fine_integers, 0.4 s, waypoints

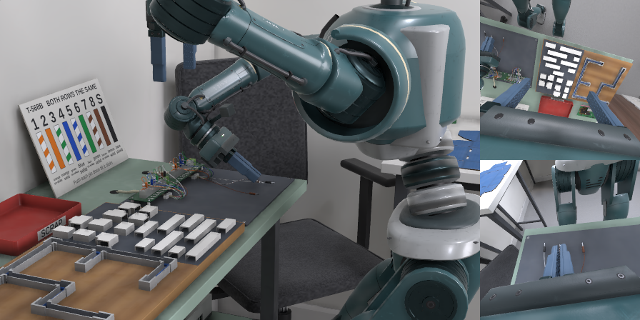R 329 -140 834, -78 -10 -62, -13 99 0, 4. L 354 200 1126, 0 0 -100, 0 100 0, 110. Base. Camera -212 1418 1376, 33 -90 -29, -94 -35 1
32913,-14019,83401,1424,-22296,651,362,35351,19986,112589,27,-31410,9,11000,0,0,0

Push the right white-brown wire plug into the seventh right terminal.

37197,-15999,87024,4114,-26124,933,0,35378,19985,112569,25,-31412,7,11000,-15,-9,-2
